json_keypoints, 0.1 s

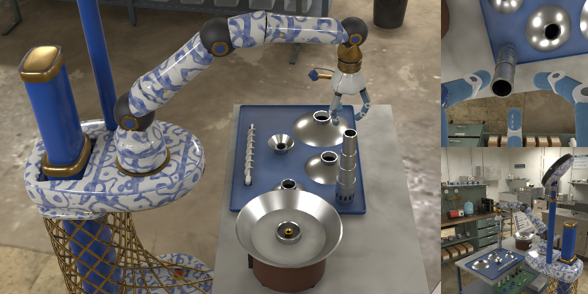R 628 39 1085, -1 0 -100, 63 77 0, 53, tips 0 -38 146, 28 16 146, -28 16 146. Base. Camera 480 -1330 2123, -11 76 -64, 99 9 -6
{"arm": {"points": [629.0, 39.0, 1205.4, 605.1, 10.8, 1085.6, 651.2, 67.1, 1085.3], "thumb": [0.0, -38.1, 146.4], "index": [28.3, 16.3, 146.3], "middle": [-28.0, 16.3, 146.3]}, "base": [0.0, 0.0, 0.000]}

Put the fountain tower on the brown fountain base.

{"arm": {"points": [628.5, 38.3, 1205.7, 604.5, 8.6, 1085.8, 652.4, 67.0, 1085.6], "thumb": [0.0, -36.5, 146.1], "index": [30.8, 17.8, 146.1], "middle": [-31.3, 17.8, 146.1]}, "base": [0.1, 0.1, 0.000]}
